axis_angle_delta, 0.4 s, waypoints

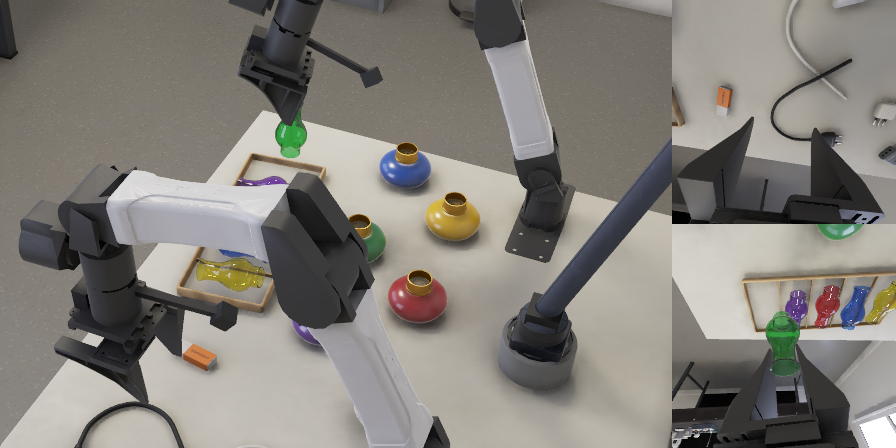R 438 -195 155, 28 9 -96, -27 96 1, 30. L 397 296 108, -3 -5 -100, 4 100 -5, 75. Camera -78 1066 1100, 25 -72 -65, -93 -36 4

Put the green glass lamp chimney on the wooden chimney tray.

right position: 2.5 -1.7 -4.6; rotation: 0.01 0.12 -0.99 4.5; gripper: 2.9
